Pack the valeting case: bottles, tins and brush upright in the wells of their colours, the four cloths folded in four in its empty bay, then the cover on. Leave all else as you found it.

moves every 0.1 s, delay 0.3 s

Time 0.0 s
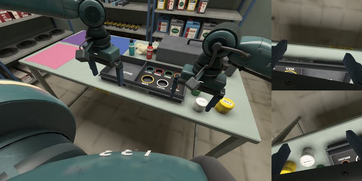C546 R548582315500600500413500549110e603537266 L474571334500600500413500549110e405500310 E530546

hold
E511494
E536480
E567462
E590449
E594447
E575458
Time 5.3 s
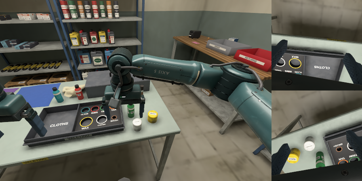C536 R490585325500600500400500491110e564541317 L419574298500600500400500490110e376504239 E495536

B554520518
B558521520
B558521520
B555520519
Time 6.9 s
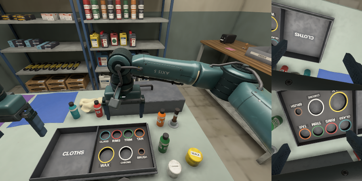C536 R490585325500600499400500491110e564541316 L419574298501600500400501490110e376504238 E495536

E511521
E520536
E521538
hold
hold
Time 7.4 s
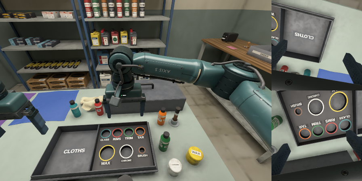C539 R493584325500600499400500493110e566540315 L421573300501600500400500492110e377503242 E496539

hold
hold
hold
hold
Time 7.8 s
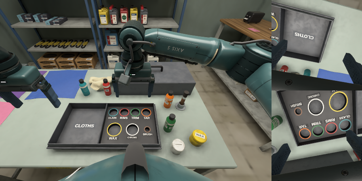C545 R499582327500600499400500499110e571537312 L425571307500600500400500499110e378501250 E500545

hold
R506501499
R514502498500500500496
R524504496
R532506495500500500496
R538507494
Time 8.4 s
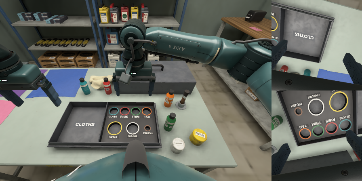C545 R501582327500600500400500499110e574538312 L425571307501600500400501499110e378501251 E500545

R541507494500500500496
R543507493
R543507493500500499496
R541510494
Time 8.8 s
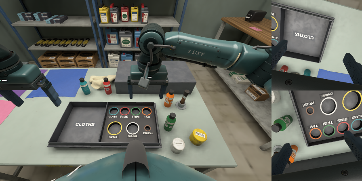C545 R515585324500600500400500499099e590540307 L425571307501600500400501499110e378501251 E500545

R537514494500501500496
R529519495
R520524497500500500496
R510528499
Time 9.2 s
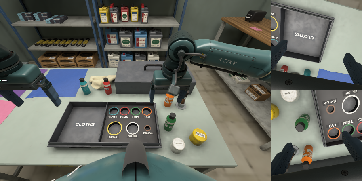C545 R533589322500600500400500499091e605543297 L425571307501600500400501499110e378501251 E500545

R503528500500500499496
R500523500
R499515500500500500496
R500508500
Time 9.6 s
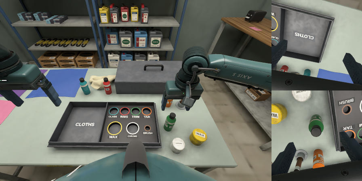C545 R540599321500600500400500500083e610548293 L425571307501600500400501499110e378501251 E500545

R500502500500500500496
hold
hold
R500506500500500500497
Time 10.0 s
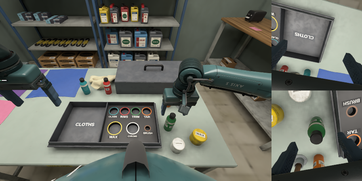C545 R540605321500600500400500500075e610550293 L425571307500600500400500499110e378501251 E500545

R500512500500500500496
R500518499500500500496
R500521499
R499523499500500501496
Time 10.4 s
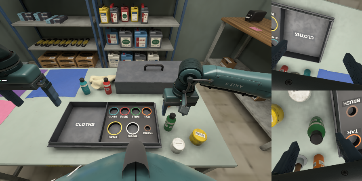C545 R540607321500600500400500500071e610551292 L425571307501600500400500499110e378501251 E500545

R499523498
R500518499500500500496
R500513499
R499507499500500500496
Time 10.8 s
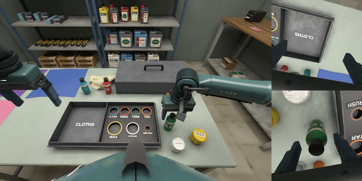C545 R540616320500600500400500500064e609555292 L425571307500600500400500499110e378501251 E500545

R500502500
hold
hold
R500500500500500500496
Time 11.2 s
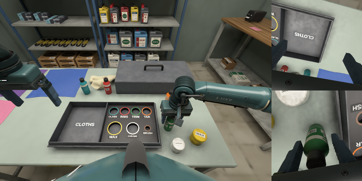C545 R540621320500600500400500500056e609557291 L425571307501600500400501499110e378501251 E500545

hold
R500500500500500500496
hold
R500500500500500500496
hold
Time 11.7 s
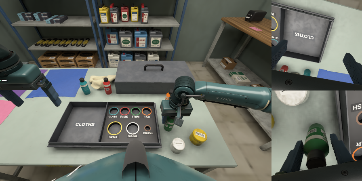C545 R540621320500600500400500500048e609556291 L425571307501600500400501499110e378501251 E500545

R500500500500500500496
hold
R500500500500500500496
hold
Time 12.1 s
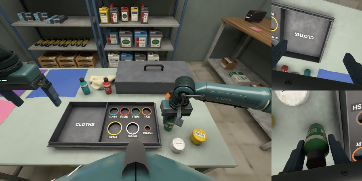C545 R540621320500600500400500500040e609557291 L425571307501600500400501499110e378501251 E500545

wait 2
R500493500
R500485500
R500474500
R499466500e502482503
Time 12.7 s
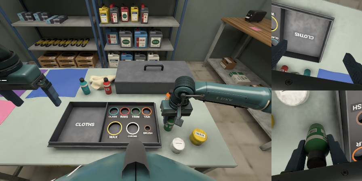C545 R540620320500600500400500500039e609556291 L425571307500600500400500499110e378501251 E500545

R497461502
R492461504
R479473510500500500500
R467486516
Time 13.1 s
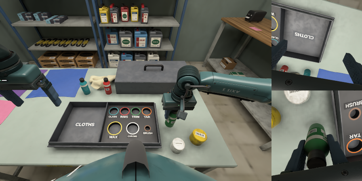C545 R540607320500600500400500500039e610550293 L425571307500600500400500499110e378501251 E500545

R461494519
R461498520
R461499520
R461500520
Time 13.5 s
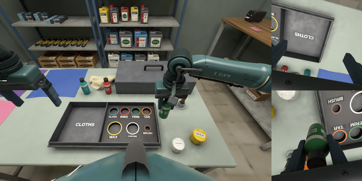C545 R527599326500600500400500500039e598547302 L425571307500600500400500499110e378501251 E500545

R461500519
R463502518
R470507515
R479513511
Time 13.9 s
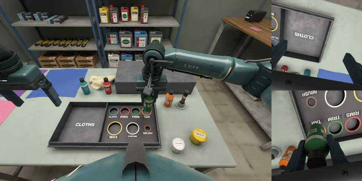C545 R510599334500600500400500500039e581547309 L425571307500600500400500499110e378501251 E500545

R488520506
R495523502
R499520500
R500514500
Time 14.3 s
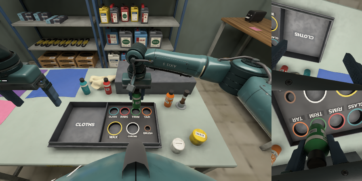C545 R500604339500600500400500500039e570549312 L425571307500600500400500499110e378501251 E500545

R500507500
hold
R500500500
hold
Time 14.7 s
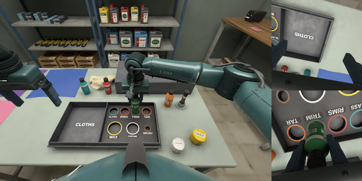C545 R500611339500600500400500500039e570552311 L425571307500600500400500499110e378501251 E500545

hold
R501503501
R501507501
R501508501
R501508500
R500508500
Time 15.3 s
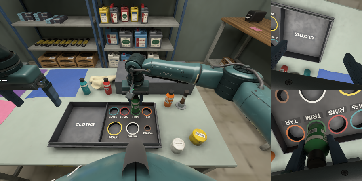C545 R500612340500600500400500500039e570553311 L425571307501600500400501499110e378501251 E500545

R500509500
R500509500
R500508500
R500507500
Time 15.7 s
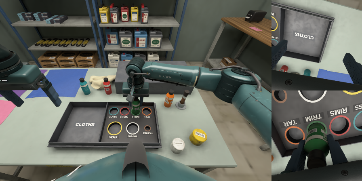C545 R500616340500600500400500500039e569555311 L425571307501600500400501499110e378501251 E500545

R500507500
R500505500
hold
hold
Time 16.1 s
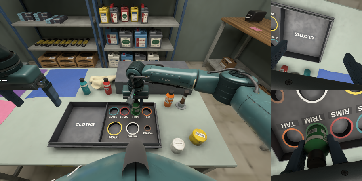C545 R501620340500600500400500500039e569557310 L425571307501600500400501499110e378501251 E500545

R500502500500500500510
hold
hold
hold
hold
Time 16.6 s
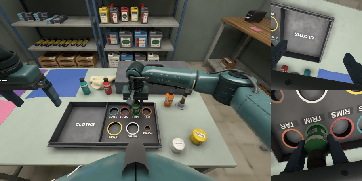C545 R501620340500600500400500500049e569557310 L425571307500600500400500499110e378501251 E500545

hold
R500492500
R500483500
R500474500
R501468500
R503464501
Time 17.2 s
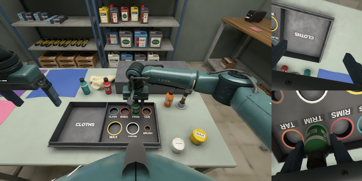C545 R500618340500600500400500500049e569555310 L425571307500600500400500499110e378501251 E500545

R508464503499500500504
R523475508
R537488513500500500505
R544497515
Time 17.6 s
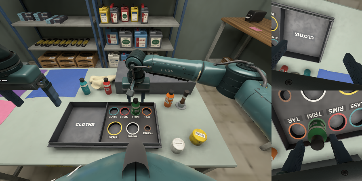C545 R501604340500600500400500500049e571548312 L425571307501600500400501499110e378501251 E500545

R545500515500500500503
R545501516
R545501516500500500504
R545501516
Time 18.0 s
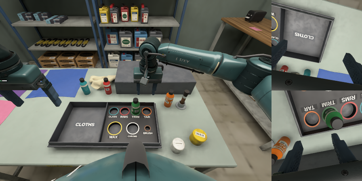C545 R517599346500600500400500500060e584546308 L425571307501600500400501499110e378501251 E500545

R543501515
R536505512
R527510509
R515515505
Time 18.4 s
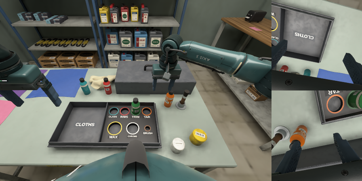C545 R537599353499600500400499500064e595546303 L425571307501600500400501499110e378501251 E500545

R505515502500500499503
R500509501
R499503500500500500500
hold
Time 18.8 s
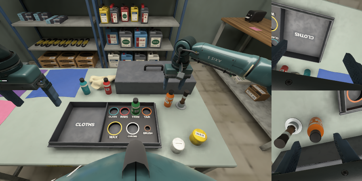C545 R546604356499600500400499500065e598548302 L425571307501600500400501499110e378501251 E500545

hold
R500500500
hold
hold
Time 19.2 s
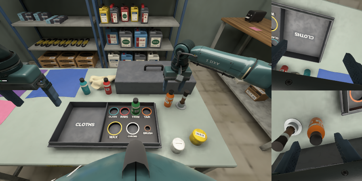C545 R546605356500600500400500500067e598548302 L425571307501600500400501499110e378501251 E500545

R500506500500500500497
R500513500
R500519500500500500497
R501521500
R501522499500500500497
R500522499
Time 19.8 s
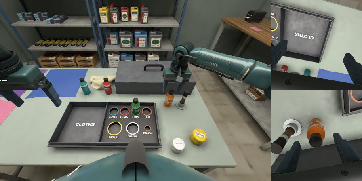C545 R546609356500600500400500500061e598550301 L425571307500600500400500499110e378501251 E500545

R500519500
R500513500
R500507500
hold
